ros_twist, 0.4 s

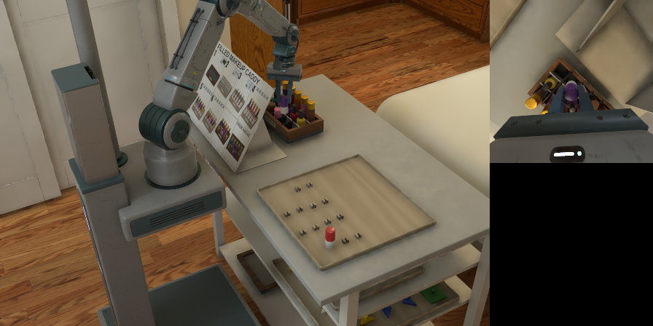R 535 214 135, -11 -13 -99, -77 64 0, 25. Camera -311 -1345 1161, 33 74 -59, 90 -44 -5

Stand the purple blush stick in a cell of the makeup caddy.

twist: {linear: {x: -0.002, y: -0.002, z: -0.038}, angular: {x: 0.03, y: 0.00, z: 0.00}}
gripper: {position: 0.000}
